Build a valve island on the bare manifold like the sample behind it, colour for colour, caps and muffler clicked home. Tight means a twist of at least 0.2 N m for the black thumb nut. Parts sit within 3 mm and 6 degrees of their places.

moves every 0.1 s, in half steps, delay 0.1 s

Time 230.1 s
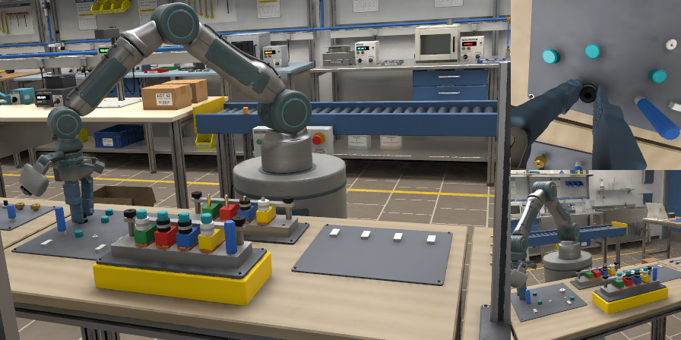C514 R378621620500600500466500406023e449503655

hold
R504484501500500500492
R506460500
R517434496
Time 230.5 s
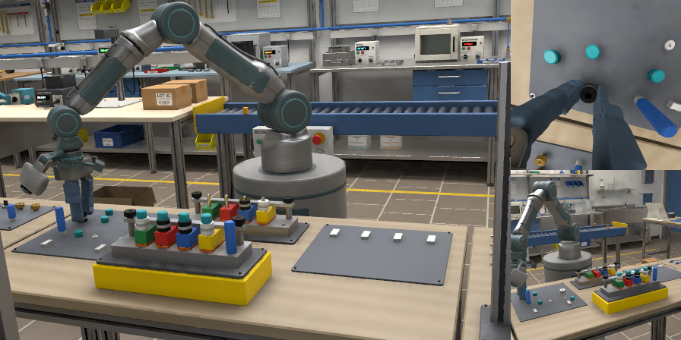C514 R379618620500600500466500406023e450501656

R538418489
R564424480
R591444472
R610466466
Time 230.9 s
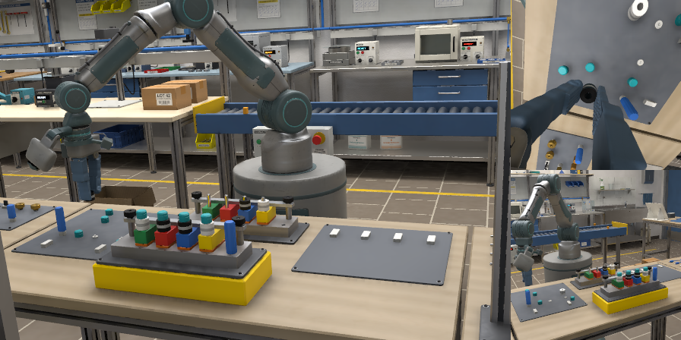C514 R391603616500600500466500406023e462490657

R621478460
R627482459499500499500
R630482459
R630482459
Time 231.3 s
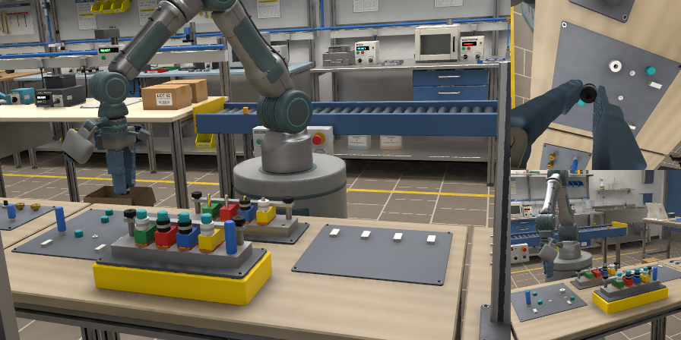C514 R418600607499600500465499406023e478481657

R628484458
R628484458
R628484458499500499500
R628482458
